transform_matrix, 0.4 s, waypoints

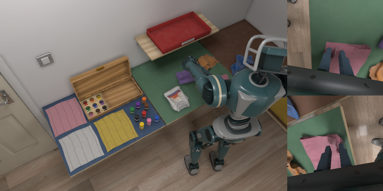R 370 -179 33, 31 10 -94, -91 -25 -33, 20. L 314 36 29, 32 9 -94, 91 24 33, 20. Base. Camera -598 735 1570, 53 -10 -84, -17 -99 2
right matrix: 0.272 -0.910 0.312 0.370 -0.962 -0.253 0.101 -0.179 -0.013 -0.328 -0.945 0.033; gripper: 0.020
left matrix: -0.259 0.912 0.317 0.314 0.966 0.244 0.089 0.036 0.004 0.330 -0.944 0.029; gripper: 0.020
base: 0.000 0.000 0.000

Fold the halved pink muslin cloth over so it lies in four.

right matrix: 0.279 -0.920 0.275 0.351 -0.960 -0.256 0.118 -0.184 -0.038 -0.296 -0.954 0.042
left matrix: -0.245 0.925 0.291 0.295 0.969 0.240 0.051 0.032 -0.023 0.295 -0.955 0.037
